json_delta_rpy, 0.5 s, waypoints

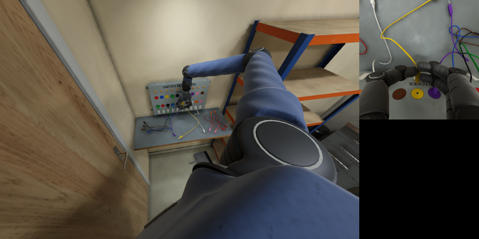R 702 -691 156, 6 5 -100, 56 82 7, 0, tips 0 -15 159, 15 4 159, -15 11 161. Base. Head -44 46. Camera 115 -67 910, 49 -48 -73, -70 -72 0

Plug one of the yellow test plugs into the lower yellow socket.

{"arm": {"position": {"x": 1.1, "y": -1.3, "z": -0.7}, "rotation": {"roll": -0.2, "pitch": -0.4, "yaw": 0.1}, "thumb": {"thumb_x": 0.0, "thumb_y": 11.0, "thumb_z": -7.0}, "index": {"index_x": 0.0, "index_y": -5.0, "index_z": -3.1}, "middle": {"middle_x": 0.0, "middle_y": -11.0, "middle_z": -5.0}}}
